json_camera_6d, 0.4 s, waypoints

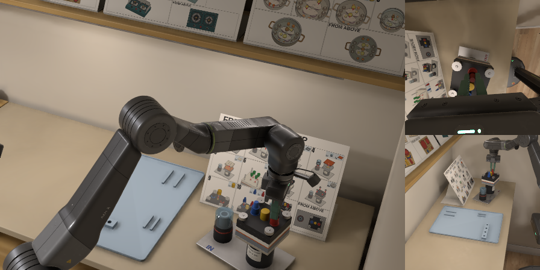R 197 208 1513, -3 83 56, -37 51 -78, 13. Base. Camera 1219, 4 -83 -56
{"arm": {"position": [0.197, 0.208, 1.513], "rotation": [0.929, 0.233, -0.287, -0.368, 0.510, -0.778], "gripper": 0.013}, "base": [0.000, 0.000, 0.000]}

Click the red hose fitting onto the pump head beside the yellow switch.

{"arm": {"position": [0.196, 0.215, 1.517], "rotation": [0.929, 0.235, -0.285, -0.367, 0.508, -0.779], "gripper": 0.000}, "base": [0.000, 0.000, 0.000]}
